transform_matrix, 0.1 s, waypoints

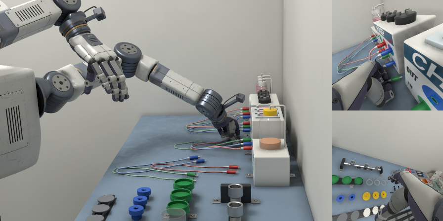R 444 75 345, 0 0 -100, 100 0 0, 96, tips 15 -12 123, 21 106 124, 4 106 125, -13 107 122, -28 104 102. L 346 798 0, 33 17 -93, 45 -89 -1, 5, tips 18 -32 106, 18 -61 108, 6 -44 74, -10 -40 66, -21 -40 59. Base. Camera 1346 -791 614, -62 74 -25, 77 63 -5
right matrix: -0.001 1.000 0.000 0.444 1.000 0.001 0.002 0.075 0.002 0.000 -1.000 0.345; gripper: 0.096; thumb: 0.015 -0.012 0.123; index: 0.021 0.106 0.124; middle: 0.004 0.106 0.125; ring: -0.013 0.107 0.122; little: -0.028 0.104 0.102
left matrix: 0.833 0.447 0.327 0.346 0.413 -0.895 0.171 0.798 0.369 -0.008 -0.930 0.000; gripper: 0.005; thumb: 0.018 -0.032 0.106; index: 0.018 -0.061 0.108; middle: 0.006 -0.044 0.074; ring: -0.010 -0.040 0.066; little: -0.021 -0.040 0.059
base: 0.000 0.000 0.000

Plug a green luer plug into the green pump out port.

right matrix: 0.000 1.000 0.000 0.445 1.000 0.000 0.000 0.077 0.000 0.000 -1.000 0.345
left matrix: 0.841 0.435 0.322 0.346 0.406 -0.901 0.156 0.802 0.358 -0.001 -0.934 -0.002; gripper: 0.007; index: 0.017 -0.066 0.109; middle: 0.006 -0.044 0.073; ring: -0.010 -0.040 0.067; little: -0.022 -0.040 0.059
